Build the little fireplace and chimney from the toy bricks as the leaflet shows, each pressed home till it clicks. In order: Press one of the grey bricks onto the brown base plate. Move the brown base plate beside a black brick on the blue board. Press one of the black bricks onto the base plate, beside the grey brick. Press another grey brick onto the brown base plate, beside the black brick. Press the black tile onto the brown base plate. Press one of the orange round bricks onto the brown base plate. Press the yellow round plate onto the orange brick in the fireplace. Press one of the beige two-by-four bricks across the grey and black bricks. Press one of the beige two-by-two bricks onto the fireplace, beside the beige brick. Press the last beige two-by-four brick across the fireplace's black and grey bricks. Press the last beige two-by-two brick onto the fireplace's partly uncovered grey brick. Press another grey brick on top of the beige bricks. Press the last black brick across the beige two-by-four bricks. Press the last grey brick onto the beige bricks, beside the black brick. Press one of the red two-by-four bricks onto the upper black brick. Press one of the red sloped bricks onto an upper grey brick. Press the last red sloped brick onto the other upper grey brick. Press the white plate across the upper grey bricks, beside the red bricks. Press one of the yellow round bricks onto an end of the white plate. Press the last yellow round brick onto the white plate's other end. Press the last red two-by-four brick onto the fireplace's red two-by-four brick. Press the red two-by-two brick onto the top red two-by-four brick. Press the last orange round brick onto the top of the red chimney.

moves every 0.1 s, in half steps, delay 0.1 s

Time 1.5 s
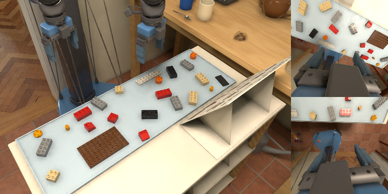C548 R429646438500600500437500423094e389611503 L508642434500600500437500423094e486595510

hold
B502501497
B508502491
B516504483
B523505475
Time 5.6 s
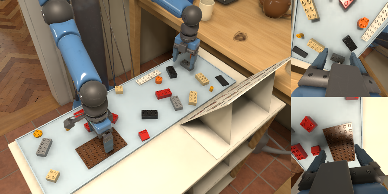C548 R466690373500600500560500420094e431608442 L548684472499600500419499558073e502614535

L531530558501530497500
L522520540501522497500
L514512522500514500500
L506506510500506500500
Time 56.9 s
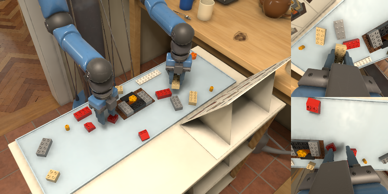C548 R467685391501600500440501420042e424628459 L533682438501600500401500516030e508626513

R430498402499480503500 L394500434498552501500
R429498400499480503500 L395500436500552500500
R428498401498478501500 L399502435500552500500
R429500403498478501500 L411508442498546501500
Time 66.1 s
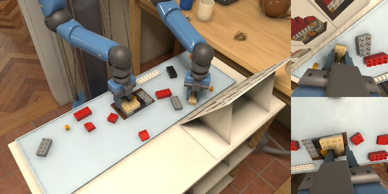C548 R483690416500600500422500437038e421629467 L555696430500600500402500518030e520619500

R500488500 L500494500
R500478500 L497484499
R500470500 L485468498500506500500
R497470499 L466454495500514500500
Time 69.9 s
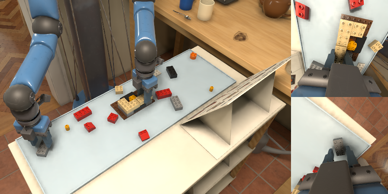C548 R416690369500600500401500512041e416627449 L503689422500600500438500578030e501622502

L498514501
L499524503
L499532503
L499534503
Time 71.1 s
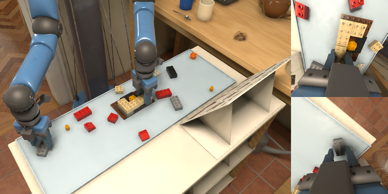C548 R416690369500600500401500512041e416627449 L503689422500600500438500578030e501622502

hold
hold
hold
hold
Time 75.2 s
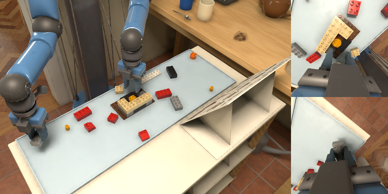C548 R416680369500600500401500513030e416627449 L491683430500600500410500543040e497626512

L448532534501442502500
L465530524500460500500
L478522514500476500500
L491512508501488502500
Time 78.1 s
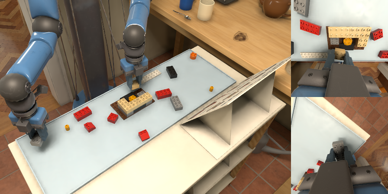C548 R416680369500600500401500513030e416627449 L495682433499600500414499449030e499626514

L532506487499480498500
L514506496
L503500501500498500500
hold
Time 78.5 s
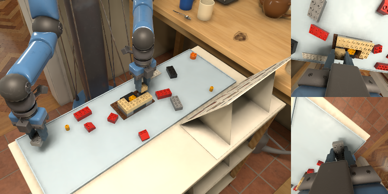C548 R416680369500600500401500513030e416627449 L501682431500600500422500438030e500625511

L500500500
hold
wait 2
L500508500
L500516500
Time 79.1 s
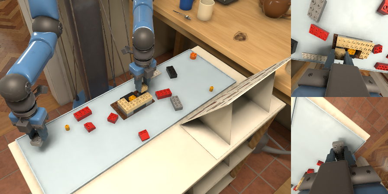C548 R416680369500600500401500513030e416627449 L501683431500600500422500438030e500625511

L500516500
L499512498
L500514500
L500514500
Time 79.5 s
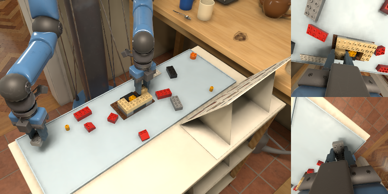C548 R416680369500600500401500513030e416627449 L501686431500600500422500438030e500625511

L500512500
L500510500
L502506499
L500504500
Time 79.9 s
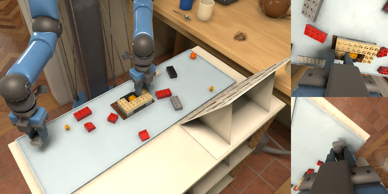C548 R416680369500600500401500513030e416627449 L501689431500600500422500438030e500625511

L500508500
L500512500
L500516500
L500520500
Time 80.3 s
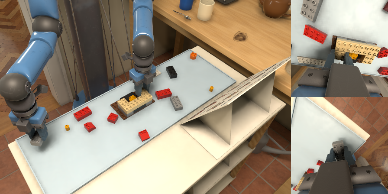C548 R416680370500600500401500513030e416627449 L501690431500600500422500438030e501625510

hold
hold
L499508503
L499500503500500500510
L499498503500500500506
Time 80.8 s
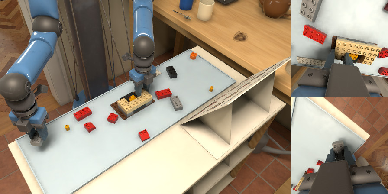C548 R416680370500600500401500513030e416627449 L501690431500600500422500438030e501625510

hold
hold
R498498501
hold
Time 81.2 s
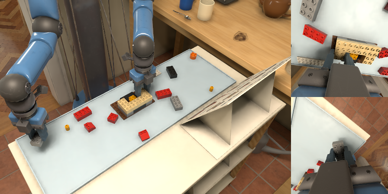C548 R416680369500600500401500513030e416627449 L501690431500600500422500438036e501625511

R503500501
R510498505500496500500 L500494500
R523494514500492500500 L500488500
R545490531500486500500 L500478500
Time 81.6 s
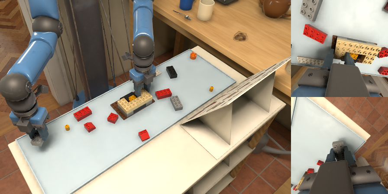C548 R416680369500600500401500512030e416627450 L501690431500600500422500438036e501625511

R565486545500478500500 L501470502
R584488556500472500500 L510476513500504500500
R599492566502468499500 L520486525500508500505
R604498570502466499500 L537494545500512500500
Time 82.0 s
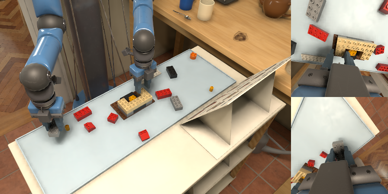C548 R431677379499600499400499495030e418629457 L502684432500600500421500439036e501626512

R604502570502464499500 L554498565500518500500
R606506569501464497500 L570500586500524500500
R606510569501464497500 L580502599500528500500
R604514570502466499500 L583510601502528499500
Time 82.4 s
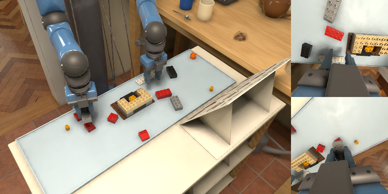C548 R455678393499600500405499469030e419629465 L514683445499600500413499450041e502629525

R601516569502466499500 L578518596501526497500
R592514558501470497500 L564524578501522497500
R576512547501474497500 L547526558502516499500
R552508531502482499500 L527522533502510499500
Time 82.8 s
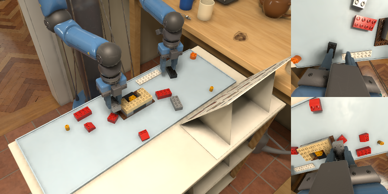C548 R477681408500600500416499446030e422629465 L531687466500600500405500468041e500630540

R530506519502490499500 L513516513
R514502508 L505506504
hold
hold
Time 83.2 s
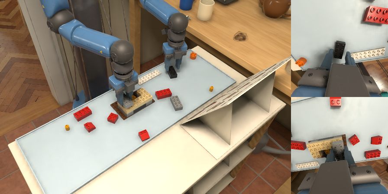C548 R485682413500600500422500438030e424629464 L535690470500600500404500473041e499630542

L500500500
hold
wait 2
R500506500
R501510502
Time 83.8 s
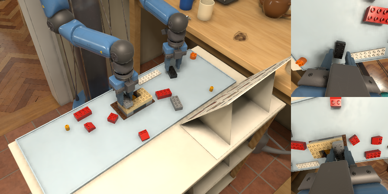C548 R485682413500600500421500438030e424629464 L535690470500600500404500472041e499630542

R501508502
R500506500
R500504500
R500504500
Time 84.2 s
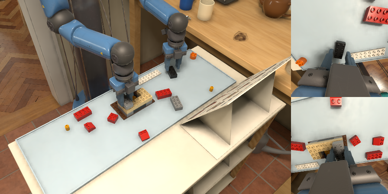C548 R485684413500600500421500438030e424629464 L535690470500600500404500472041e499630542

R500508500
R498512501
R498522501
R498530501
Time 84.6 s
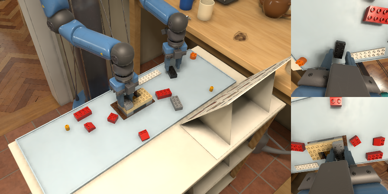C548 R485685413500600500421500438030e424629464 L535690471500600500404500472041e499629541

R498528501501500502500
hold
hold
L502512496
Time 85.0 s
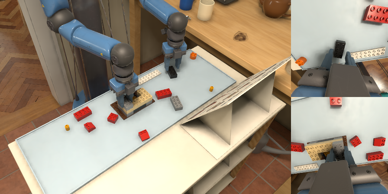C548 R485685413500600500421500438030e424629464 L535690471500600500404500472041e499629542

L502522499500502500500
L502526499
R498524501 L502524496
R498512501 L502516496
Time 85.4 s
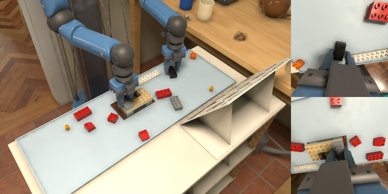C548 R485685413500600500421500438030e424629464 L535694471500600500404500473041e498630542

R499502503501500502510 L502508496500500500460
R499500503
hold
R498498501500500500500
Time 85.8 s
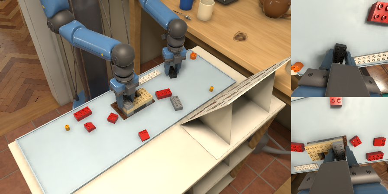C548 R485686413500600500422500438040e424629464 L535697470500600500404500473041e499630541

hold
hold
R500498500
R500490500 L500496500
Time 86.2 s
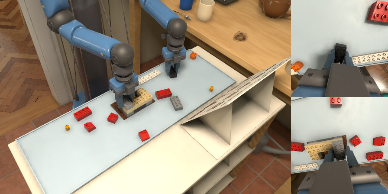C548 R485685413500600500421500438040e424629465 L535696471500600500404500473030e499630541

R500478500 L499490498
R498470501 L494480494500504500500
R496468500 L489470486500510500500
R482480497 L476458465500522500500
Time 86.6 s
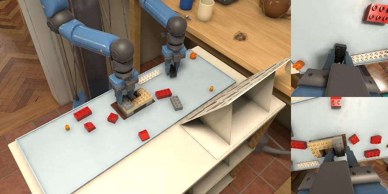C548 R485680413500600500422500438040e424629464 L534693470500600500403500475030e499630541

R466494495500500500533 L462450441500534500500
R445500491 L446448420501548502500
R429500487500498500500 L434448404501560502500
R419502486 L427454397501564502500
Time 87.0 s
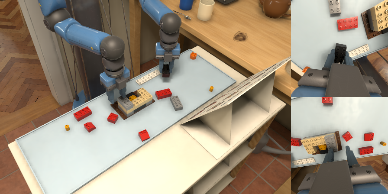C548 R475678412500600500422500438040e420629467 L524682455500600500400500506030e502629534

R413504485 L427464397499564503500
R412514486 L429476396498566501500
R414526487 L430486398498564501500
R424540488 L438498411500556500500
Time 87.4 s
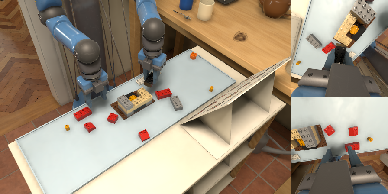C548 R458680409501600500422501437052e413629475 L510675435500600500413500549030e502626514

R437548489499498503500 L449508425498546501500
R456540494 L466514448498532501500
R476526496 L481514469498518501500
R490512499 L493508488498508501500
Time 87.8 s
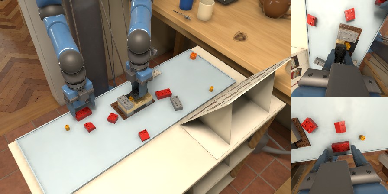C548 R445689407500600500423500437073e412629480 L498676419500600501435500576030e499620499

L499502498
hold
hold
hold
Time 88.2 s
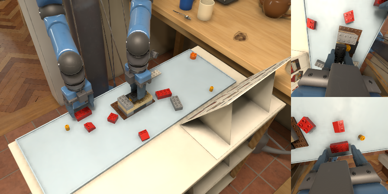C548 R443690407500600500423500437073e412629481 L497678417500600500438500578030e499620497

hold
hold
L501508502
L501516502
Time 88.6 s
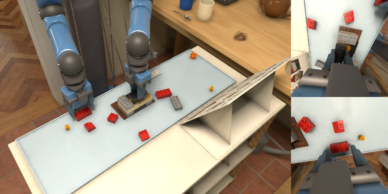C548 R443690407500600500423500437073e412629481 L497678417500600500438500578030e499620497

L501516502
L500512500
L499512498
L497514499
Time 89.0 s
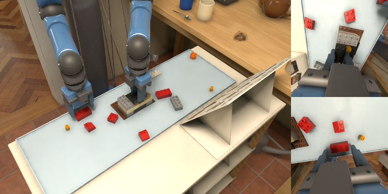C548 R443690407500600500423500437073e412629481 L497681417500600500438500578030e499620497

L498512501
L500510500
L500506500
L500504500
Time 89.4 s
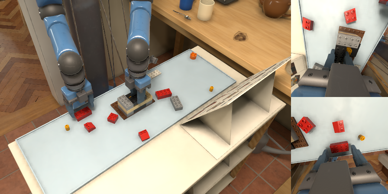C548 R443690407500600500423500437073e412629481 L497684417500600500438500578030e499620497

L500508500
L500512500
L500522500
L500530500
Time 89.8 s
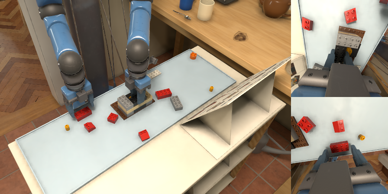C548 R443690407500600500423500437073e412629481 L497685417500600500438500578030e499619497

hold
hold
L501526502
hold
